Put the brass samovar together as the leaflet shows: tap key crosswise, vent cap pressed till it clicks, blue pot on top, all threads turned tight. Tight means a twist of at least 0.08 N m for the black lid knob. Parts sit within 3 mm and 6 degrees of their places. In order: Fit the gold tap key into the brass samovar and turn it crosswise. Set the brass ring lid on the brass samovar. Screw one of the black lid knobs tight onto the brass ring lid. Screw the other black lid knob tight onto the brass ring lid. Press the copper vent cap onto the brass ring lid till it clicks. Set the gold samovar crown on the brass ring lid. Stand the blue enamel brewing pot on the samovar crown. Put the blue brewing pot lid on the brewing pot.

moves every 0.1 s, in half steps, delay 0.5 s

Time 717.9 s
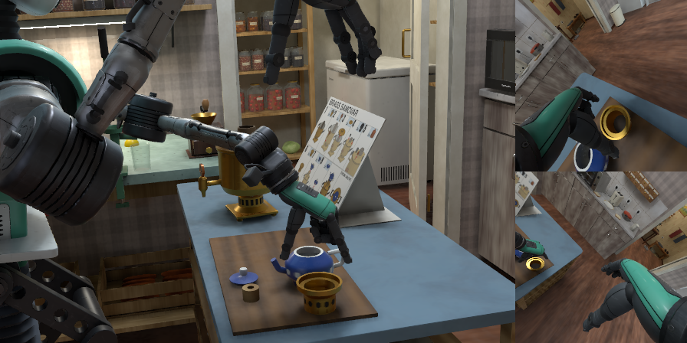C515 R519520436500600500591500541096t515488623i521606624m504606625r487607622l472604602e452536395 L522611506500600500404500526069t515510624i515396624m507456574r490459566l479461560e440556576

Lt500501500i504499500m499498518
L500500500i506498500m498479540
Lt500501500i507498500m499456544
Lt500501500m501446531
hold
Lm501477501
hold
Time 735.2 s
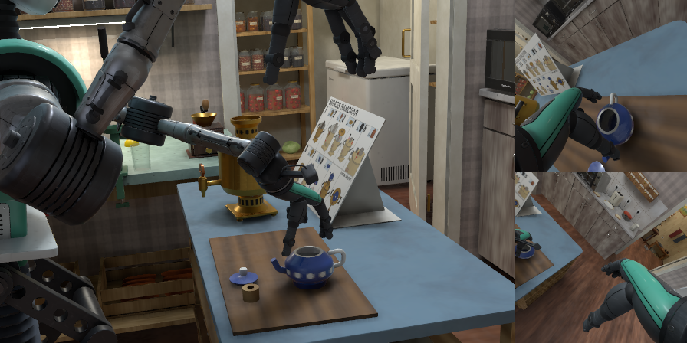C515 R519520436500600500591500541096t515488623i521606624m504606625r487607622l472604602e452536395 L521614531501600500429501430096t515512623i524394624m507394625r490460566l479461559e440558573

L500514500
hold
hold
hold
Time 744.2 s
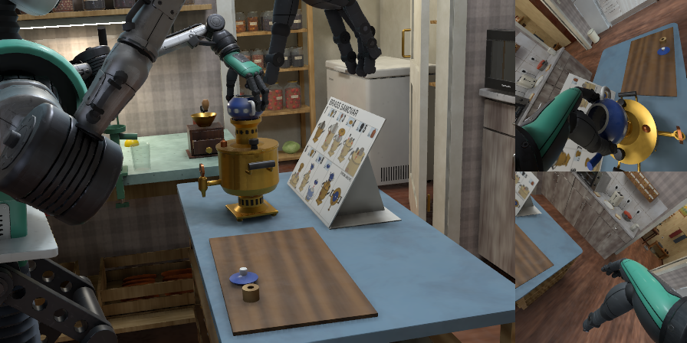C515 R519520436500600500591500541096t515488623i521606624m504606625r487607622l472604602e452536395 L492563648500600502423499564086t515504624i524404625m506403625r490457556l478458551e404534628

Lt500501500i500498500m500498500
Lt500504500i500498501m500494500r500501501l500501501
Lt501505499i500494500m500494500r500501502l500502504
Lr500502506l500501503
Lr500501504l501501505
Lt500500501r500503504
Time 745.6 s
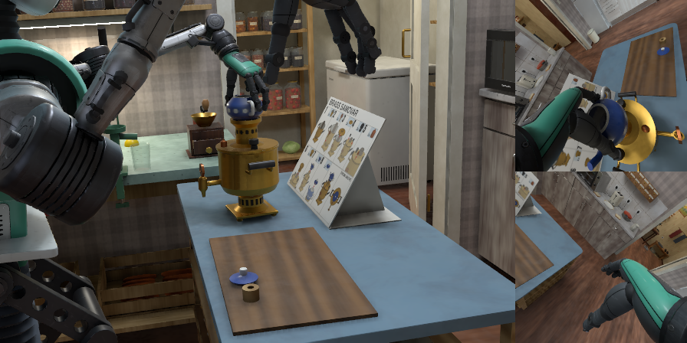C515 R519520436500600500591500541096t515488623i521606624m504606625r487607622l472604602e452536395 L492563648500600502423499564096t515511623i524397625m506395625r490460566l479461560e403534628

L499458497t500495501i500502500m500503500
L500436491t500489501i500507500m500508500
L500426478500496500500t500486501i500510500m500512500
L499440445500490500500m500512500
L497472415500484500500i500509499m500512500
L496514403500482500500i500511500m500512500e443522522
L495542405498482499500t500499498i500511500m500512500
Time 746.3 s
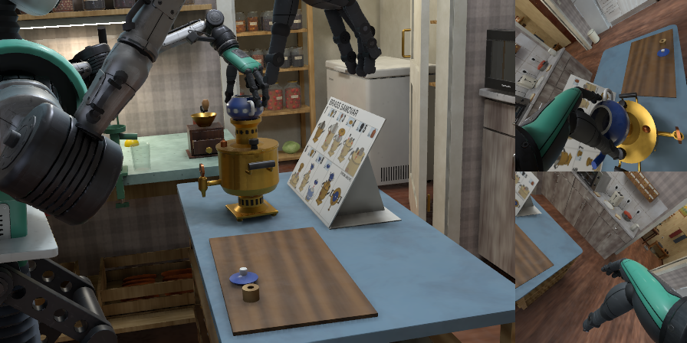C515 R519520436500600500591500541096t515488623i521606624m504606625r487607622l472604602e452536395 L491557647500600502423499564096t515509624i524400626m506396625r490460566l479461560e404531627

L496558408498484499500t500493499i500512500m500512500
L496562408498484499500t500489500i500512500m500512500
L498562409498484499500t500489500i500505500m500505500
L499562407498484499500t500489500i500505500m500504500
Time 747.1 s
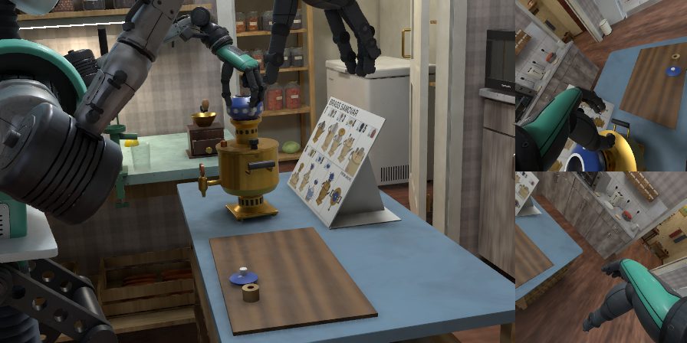C515 R519520436500600500591500541096t515488623i521606624m504606625r487607622l472604602e452536395 L491561614500600502412499547046t515488624i524427626m506427625r490460566l479461560e390537632

L498562409498484499500t500496500r500500501
L498560409498484499500t500495499i500502499m500502499r500500499
L496562408498484499500t500498500i500499500m500499500r500501500
L496562408500484500500i500499500m500499500
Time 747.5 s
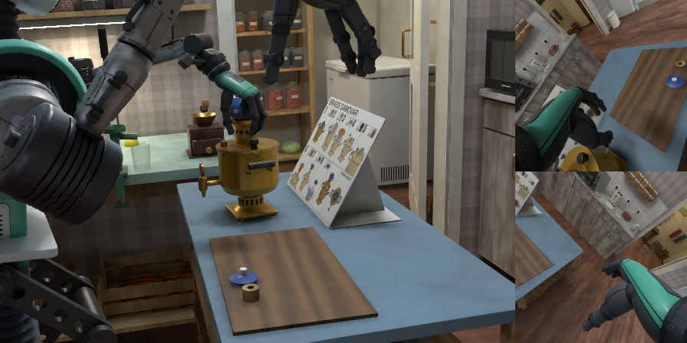C515 R519520436500600500591500541096t515488623i521606624m504606625r487607622l472604602e452536395 L490574595500600502407499536036t515482624i524431625m506431625r490460566l479461559e390540632

L498562409500482500500
L498562409498482499500e553538463
L496562408498484499500r500499500e554540456
L497560410500484500500e554542449
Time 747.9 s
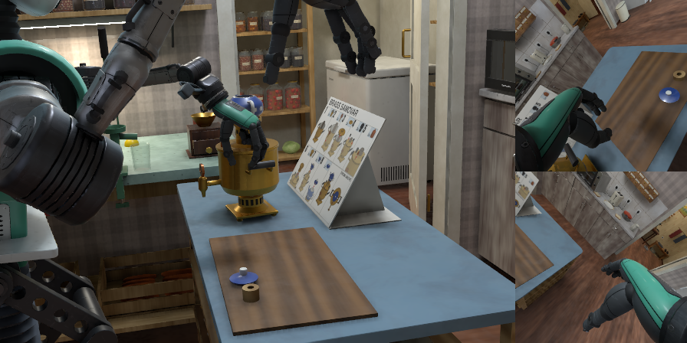C515 R519520436500600500591500541096t515488623i521606624m504606625r487607622l472604602e453536395 L490587575500600501403500525031t515477624i524431625m506431625r490460566l479461560e397546629

L497556419500486500500
L498546431498488499500
L497534449498490499500
L498524465500494500500
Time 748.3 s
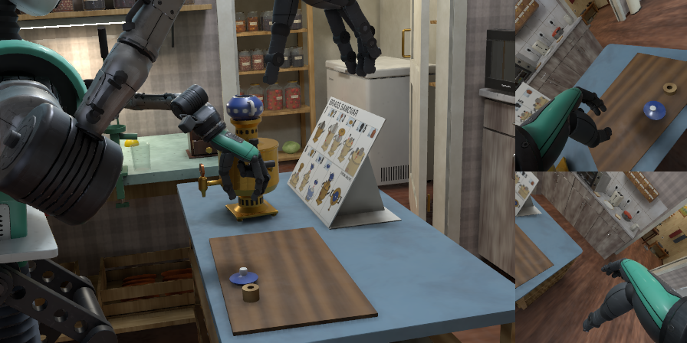C515 R519520436500600500591500541096t515488623i521606624m504606625r487607622l472604602e453536395 L489601555500600501401500513032t515477624i524430625m506430625r490460566l479461560e408555621

L499512481
hold
hold
hold
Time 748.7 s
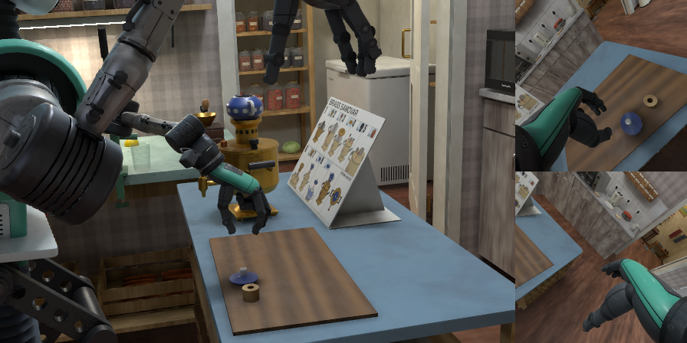C515 R519520436500600500591500541096t515488623i521606624m504606625r487607622l472604602e452536395 L489612539500600500400500503032t515477624i524430625m506430625r490460566l479461560e416563611

hold
hold
hold
L498518499500498500500
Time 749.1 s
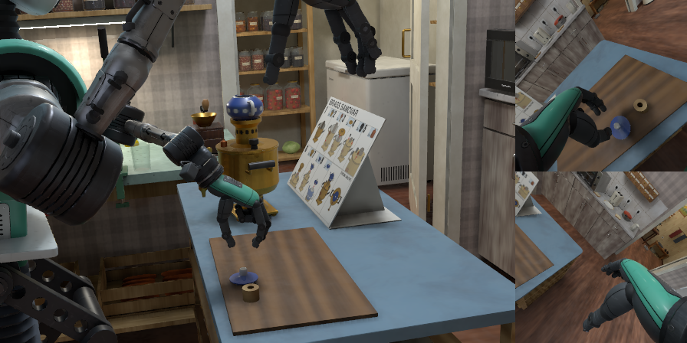C515 R519520436500600500591500541096t515488623i521606624m504606625r487607622l472604602e452536395 L489614536500600500400500501032t515477624i524430625m506430625r490460566l479461560e418564609

L496538500
L496552500
L496554498e494516495
L496548498
L498536499
L500520500
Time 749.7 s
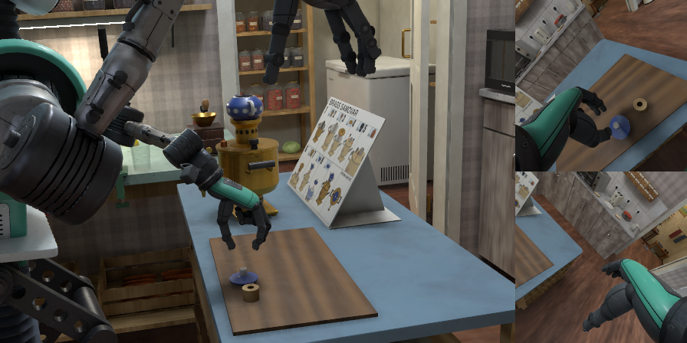C515 R519520436500600500591500541096t515488623i521606624m504606625r487607622l472604602e452536395 L488618536500600500400500500032t515477624i524430625m506430625r490460566l479461560e417566609

hold
hold
hold
L499498497500498500500
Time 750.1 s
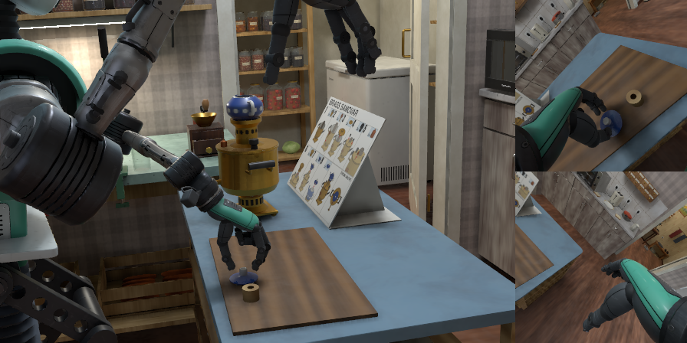C515 R519520436500600500591500541096t515488623i521606624m504606625r487607622l472604602e452536395 L488628536500600500400500501032t515477624i524430625m506430625r490460566l479461560e416569608

L497498496t500498500i500502500m500503500
Lt500495500i500505500m500505500
L498500499
Lt500496500i500505500m500505500
Lt500496500i500505500m500505500
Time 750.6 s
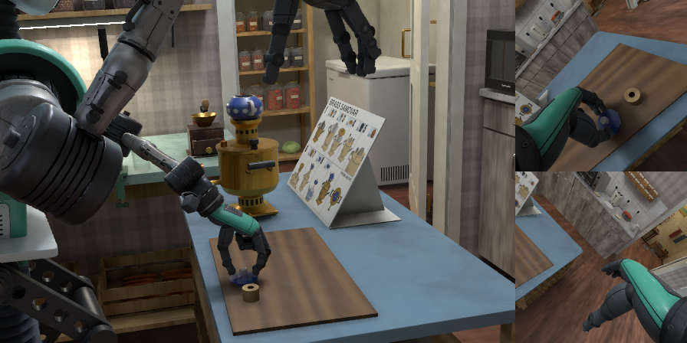C515 R519520436500600500591500541096t515488623i521606624m504606625r487607622l472604602e452536395 L488629535500600500400500500032t515477624i524430625m506430625r490460566l479461560e416570607

Lt500496500i500505500m500505500
Lt500496500i500505500m500505500
Lt500496500i500505500m500505500
Lt499496500i500505500m500505500
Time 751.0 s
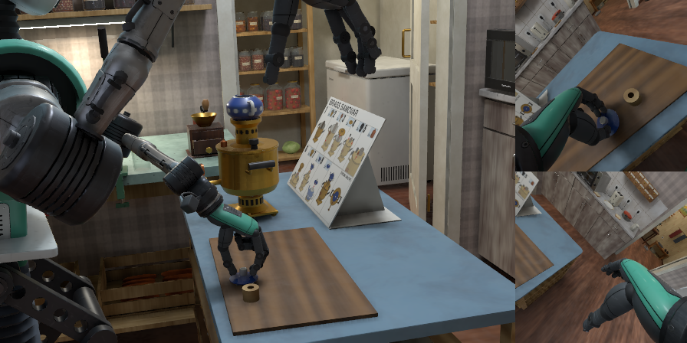C515 R519520436500600500591500541096t515488623i521606624m504606625r487607622l472604602e452536395 L488629535500600500400500500022t515472624i524435625m506435625r490460566l479461560e416570607

Lt499500500i500505500m500501500
Li500505500
Li500506500
Lt500494499i500501499m500503499
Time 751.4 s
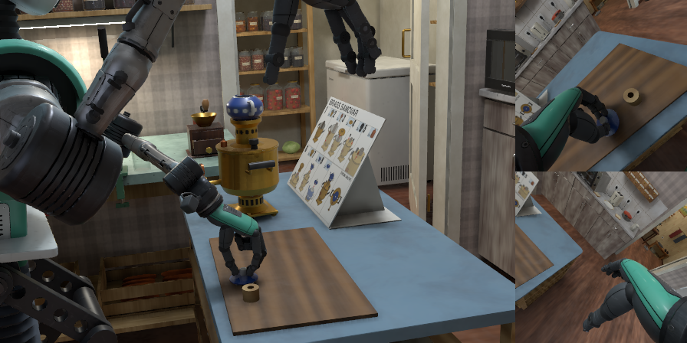C515 R519520436500600500591500541096t515488623i521606624m504606625r487607622l472604602e452536395 L488629535500600500400500500012t516468624i524441625m506441626r490460566l479461560e416570607

Lt501489497i499502498m500505498r500500497l500500498
Lm500505498
Li499503499m500506498r500500497l500500497
Lr500500497
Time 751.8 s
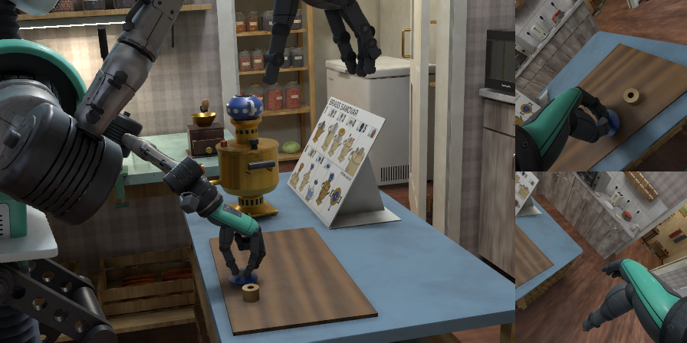C515 R519520436500600500591500541096t515488623i521606624m504606625r487607622l472604602e452536395 L488628535500600500400500500010t515469625i524447626m506442626r490460566l479461560e416570607

Ll501500498
Lr500500497l501499498
L500496500t501491497i499504498l500500498
L500480500r499500497l500500498
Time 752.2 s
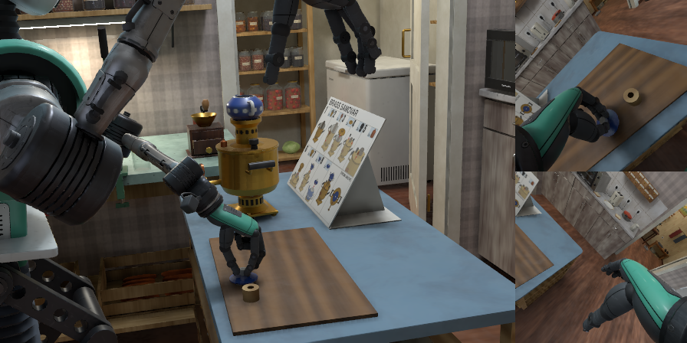C515 R519520436500600500591500541096t515488623i521606624m504606625r487607622l472604602e452536395 L488629535500600500400500500007t515466624i524445625m506442626r491460563l479461557e416570607

L500460504t500490497m499507497l500500498
L500442525t500490498r500499498l500499498
L504432549e486460540
L504428570r500499498l500499498e476450551
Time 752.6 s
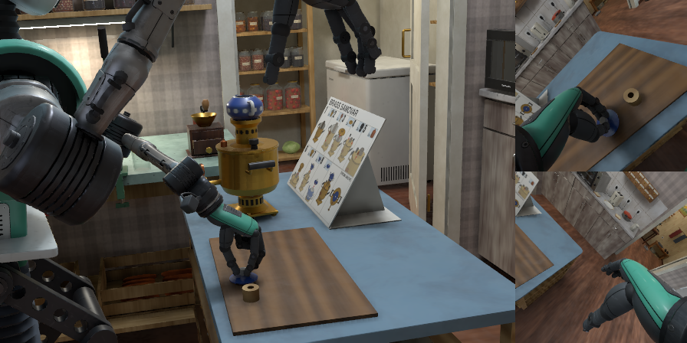C515 R519520436500600500591500541096t515488623i521606624m504606625r487607622l472604602e452536395 L488628535500600500400500500007t516466624i524446625m506442626r491460560l479460555e416570607

L503426581500502500500t500489497i499504499r499499499
L503426585t500488496l500499499
L503424585m500508496r500498499
L503424585i499505498
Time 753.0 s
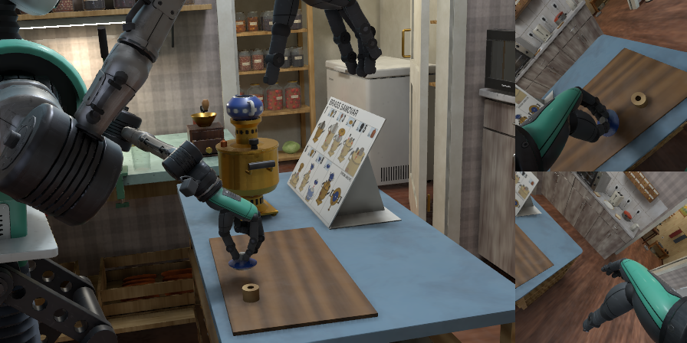C515 R519520436500600500591500541096t515488623i521606624m504606625r487607622l472604602e452536395 L488618540500600500400500500007t516466624i524446625m506443626r490459558l479460552e414565612

L503426585
L504426583
L502426582e461456527
L501426584e461456523
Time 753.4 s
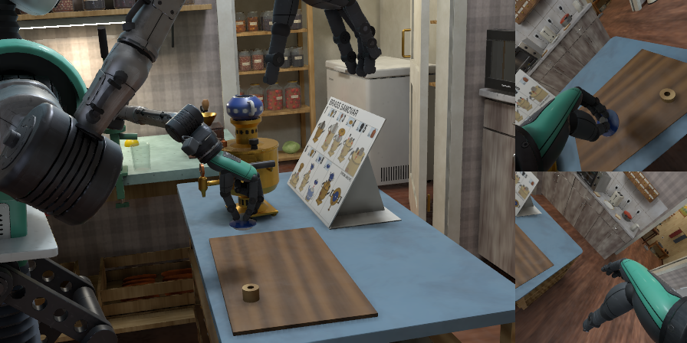C515 R519520436500600500591500541096t515488623i521606624m504606625r487607622l472604602e452536395 L489600560500600500400500500006t516465624i524446625m506442626r490457556l478458551e406555622

L503426585
L503426585
L501428584
L503426585
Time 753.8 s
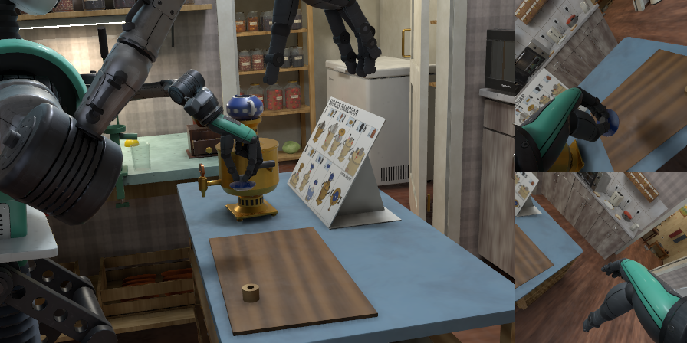C515 R519520436500600500591500541096t515488623i521606624m504606625r487607622l472604602e452536395 L489586575500600500400500500006t516466624i524447625m506443626r490457556l478458551e397546629

L504426583
L504426583
L501426584
L501426584
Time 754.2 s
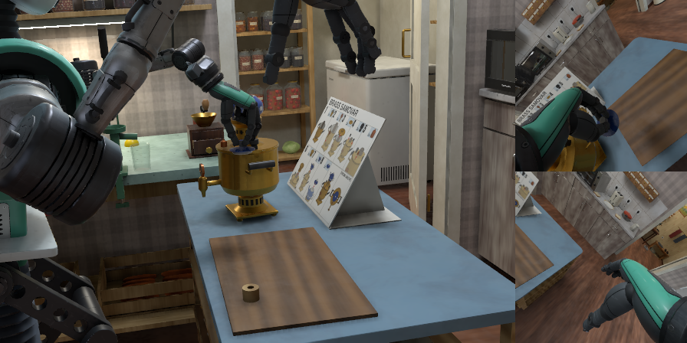C515 R519520436500600500591500541096t515488623i521606624m504606625r487607622l472604602e452536395 L490571593500600500400500500006t516466624i524447625m506443626r490457556l478458551e390539632

L503430585500502500500
L504448592
L503466598e513482498
L503484598t499488497i499504499e510482498
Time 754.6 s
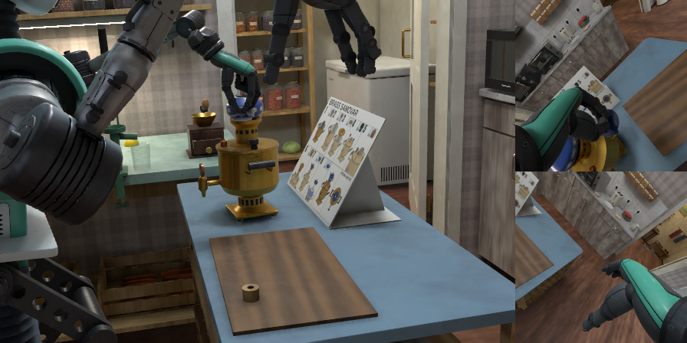C515 R519520436500600500591500541096t515488623i521606624m504606625r487607622l472604602e452536395 L490555611500600500400500500006t516466624i524447625m506443626r490457556l478458551e388534633

L502496591
L503502572
L502504548
L500504525
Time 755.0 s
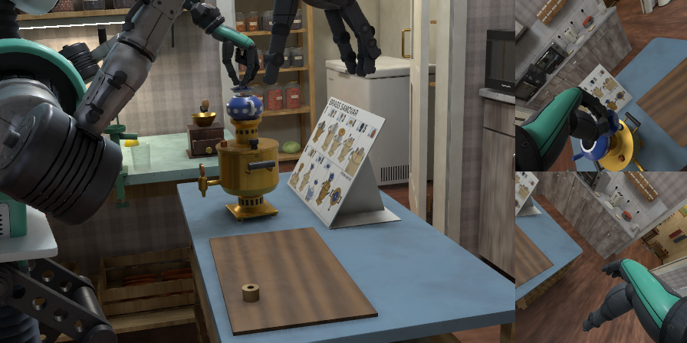C515 R519520436500600500591500541096t515488623i521606624m504606625r487607622l472604602e452536395 L491543631500600500400500501006t516466624i524447625m506443626r490457556l478458551e390531632

hold
L500498500
hold
hold
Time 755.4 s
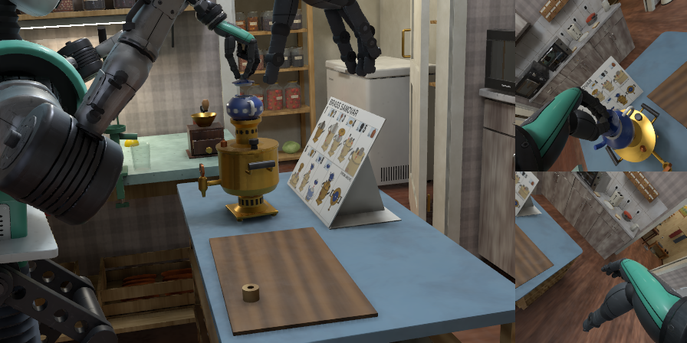C515 R519520436500600500591500541096t515488623i521606624m504606625r487607622l472604602e453536395 L492543647500600500400500501006t516466625i524447625m506443626r490457556l478458551e393529632

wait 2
L500512496
L501526494
L500530496
L501524498
L501514498
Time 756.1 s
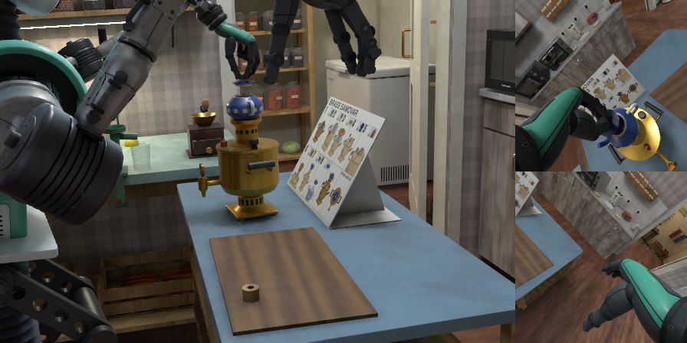C515 R519520436500600500591500541096t515488623i521606624m504606625r487607622l472604602e453536395 L492543648500600500400500501006t516466625i524447625m506443626r490457556l478458551e393529631

hold
Lt498488496m500507497
hold
hold
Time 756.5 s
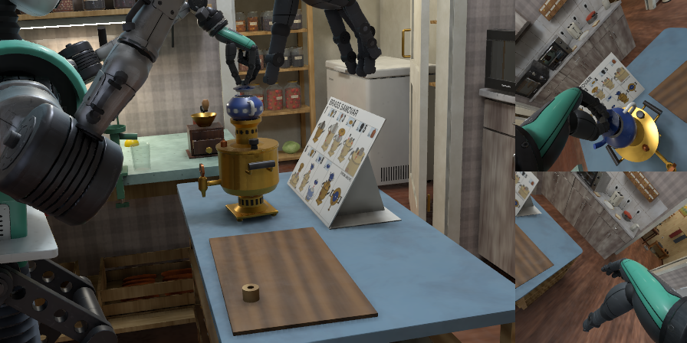C515 R519520436500600500591500541096t515488623i521606624m504606625r487607622l472604602e453536395 L492548647500600500400500501006t516466625i524447625m506443626r490457556l478458551e391532632

L500502500
L500504500
L500504500
L500504500
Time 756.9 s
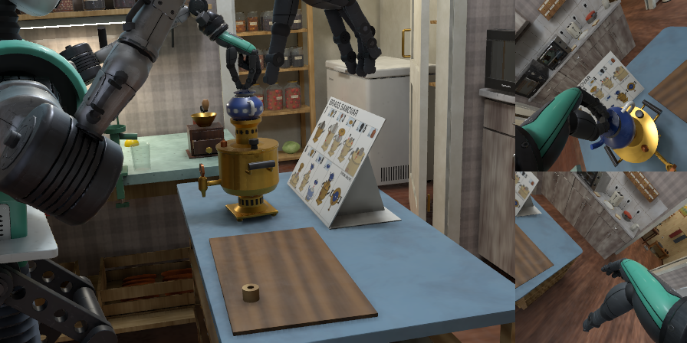C515 R519520436500600500591500541096t515488623i521606624m504606625r487607622l472604602e453536395 L492549647500600500400500501006t515466625i524447625m506442626r490457556l478458551e391532632

L498506499
L497506501
L499506502t501488496m500508496
L502506501
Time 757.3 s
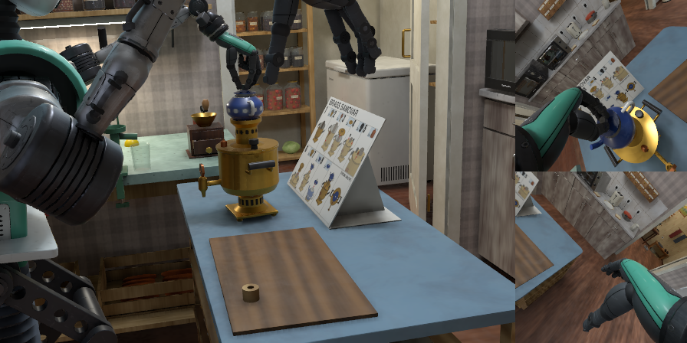C515 R519520436500600500591500541096t515488623i521606624m504606625r487607622l472604602e453536395 L492550647500600500400500501006t514465625i524447625m506442626r490457556l478458551e391532632

L500506500
L500504500
L500498500
hold
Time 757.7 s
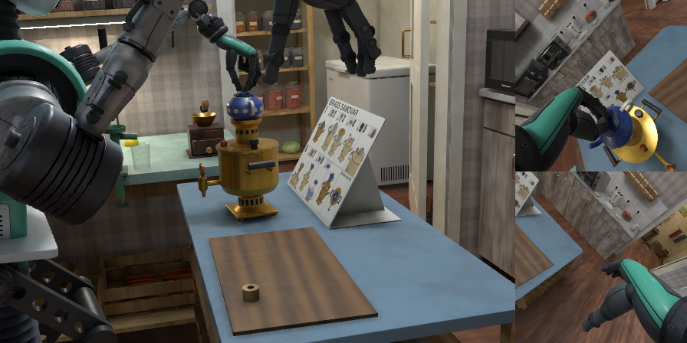C515 R519520436500600500591500541096t515488623i521606624m504606625r487607622l472604602e453536395 L492551647500600500400500501006t514466625i524447625m506442626r490457556l478458551e390533632

hold
hold
hold
hold
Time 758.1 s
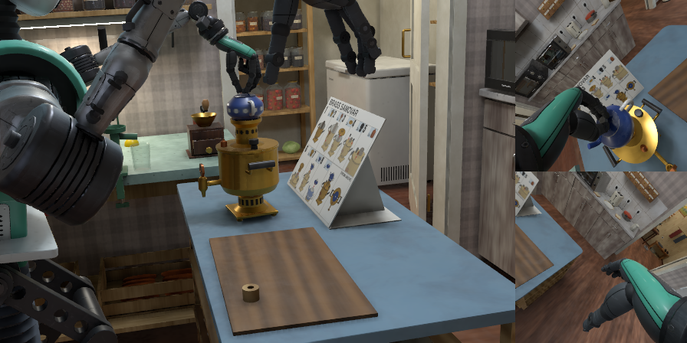C515 R519520436500600500591500541096t515488623i521606624m504606625r487607622l472604602e453536395 L492552647500600500400500501006t515466625i524447625m506442626r490457556l478458551e391533632

Lt500492498i499502499m500505498
Lt500498500i500501500m500501500
Lt500501500i500499500m500499500
Lt500501500i500499500m500499500
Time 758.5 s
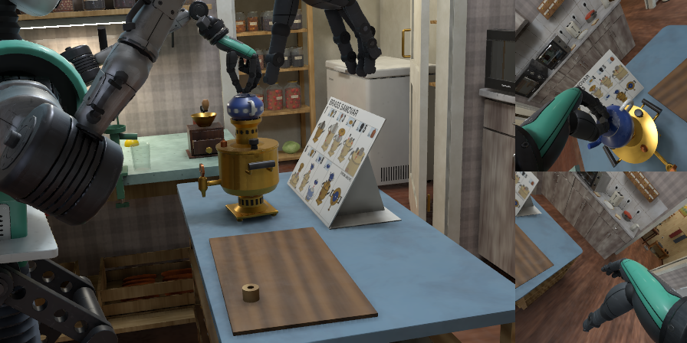C515 R519520436500600500591500541096t515488623i521606624m504606625r487607622l472604602e453536395 L492552647500600500400500501006t515466625i524447625m506442626r490457556l478458551e391533632

Lt500502500i500498500m500498500
Lt500502500i500497500m500498500
Lt500506499i500489500m500493499r500501502l500501501
Lt500504499m500495499r500503503l501503503
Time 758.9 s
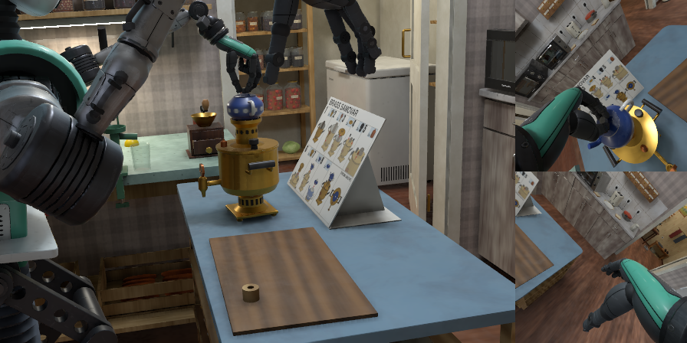C515 R519520436500600500591500541096t515488623i521606624m504606625r487607622l472604602e453536395 L492552647500600500400500501009t515468625i524446625m507440626r490457556l478458551e391533632

Lt500502500r500501505l501502505
Lr500501503l500501503
Lr500500502l500500502
Lr500500502l500500502
Lr500500502
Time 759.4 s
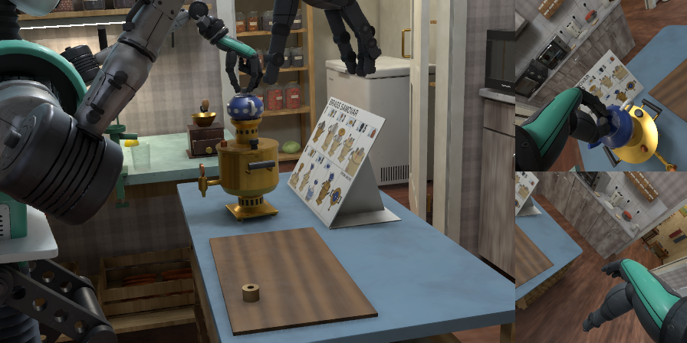C515 R519520436500600500591500541096t515488623i521606624m504606625r487607622l472604602e453536395 L492552647500600500400500501021t515472624i524437625m507435625r490458558l478460552e391533632

Li499500500r500500502
Lr500500502l500500502
L498494499r500500502
L498480499r500500502
L495462497t500503500i500497500m500497500l501500501
L481450490t500509500i500491500m500491500r500501501
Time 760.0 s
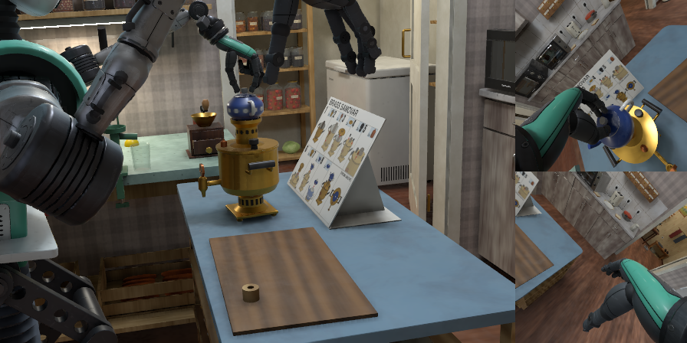C515 R519520436500600500591500541096t515488623i521606624m504606625r487607622l472604602e453536395 L492552647500600500400500501023t515472625i524434625m507434625r490459563l478461557e391533632

L458450480t500514500i500486500m500486500
L430462470t500516500i500485500m500485500
L412478461
L406486460
